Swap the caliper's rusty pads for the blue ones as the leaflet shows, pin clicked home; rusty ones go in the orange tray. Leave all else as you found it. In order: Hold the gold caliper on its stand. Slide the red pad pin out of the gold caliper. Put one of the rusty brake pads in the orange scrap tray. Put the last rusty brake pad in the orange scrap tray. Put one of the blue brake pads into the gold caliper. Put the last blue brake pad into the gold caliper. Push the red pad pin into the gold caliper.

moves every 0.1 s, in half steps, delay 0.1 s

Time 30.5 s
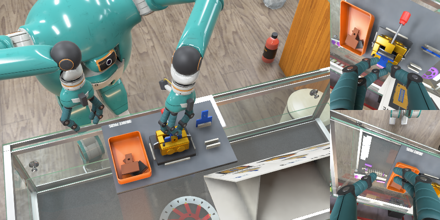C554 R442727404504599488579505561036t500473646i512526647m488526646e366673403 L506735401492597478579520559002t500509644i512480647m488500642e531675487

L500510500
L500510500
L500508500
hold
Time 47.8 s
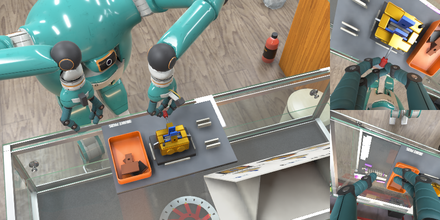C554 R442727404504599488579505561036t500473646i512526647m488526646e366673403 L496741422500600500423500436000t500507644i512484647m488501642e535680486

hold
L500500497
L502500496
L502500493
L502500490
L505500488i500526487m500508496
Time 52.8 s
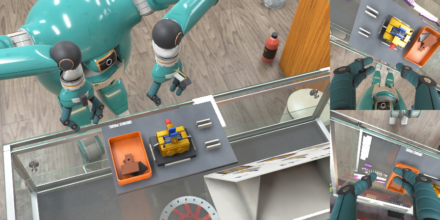C554 R442727404504599488579505561036t500473646i512526647m488526646e366673403 L499721424500600500423500436049t500534645i512466647m488469646e533674490

L503474524i500501500
L501486513m500499500
hold
hold
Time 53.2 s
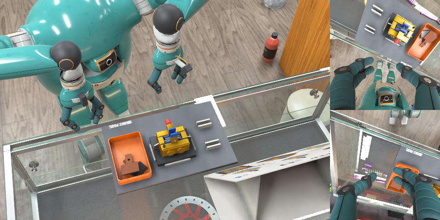C554 R442727404504599488579505561036t500473646i512526647m488526646e366673403 L500716429501600500423500436050t500534645i512467647m488468647e534672495

hold
hold
hold
hold
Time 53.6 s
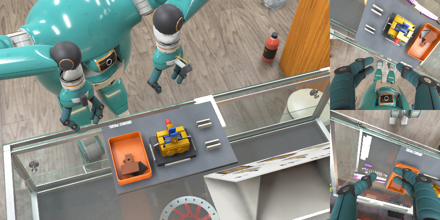C554 R442727404504599488579505561036t500473646i512526647m488526646e366673403 L500716429500600500423501436050t500534645i512467647m488467647e534672495

hold
hold
hold
hold
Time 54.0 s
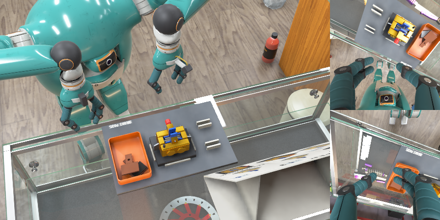C554 R442727404504599488579505561036t500473646i512526647m488526646e366673403 L500716429500600500423501436050t500534645i512467647m488467647e534672495

done
